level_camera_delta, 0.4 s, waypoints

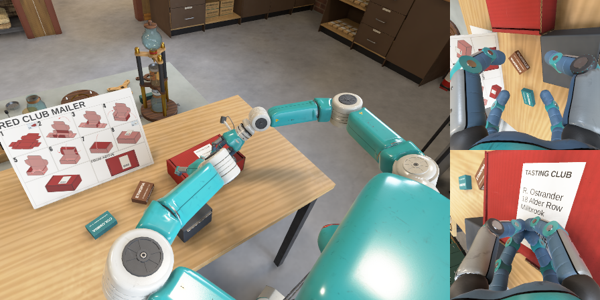R 20 765 716, -69 69 -22, 73 68 -12, 2, tips 0 -8 122, 7 0 123, 0 7 120, -7 0 123. L -45 666 529, -34 81 48, 90 42 -6, 66, tips 0 40 123, 39 0 123, 0 -40 123, -40 0 124. Base. Camera 861, 5 71 70, 100 -8 0

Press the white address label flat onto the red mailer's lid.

R513512484500500500499t500501500i496500497m500500500r505500497 L501500500500500500501t500500500i500500500m500500500r500500500 B500500500
